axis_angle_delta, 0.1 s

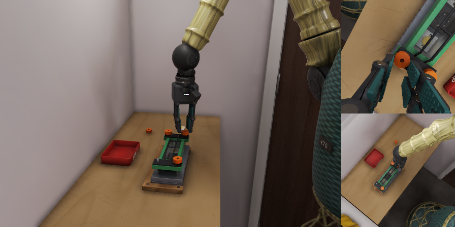R 534 -274 986, 0 0 -100, 99 10 0, 25. Camera 631 663 1364, -5 -94 -34, -100 5 1

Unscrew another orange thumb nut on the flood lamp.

position: 0.3 0.1 0.1; rotation: 0.05 -0.06 1.00 8.0; gripper: 3.5
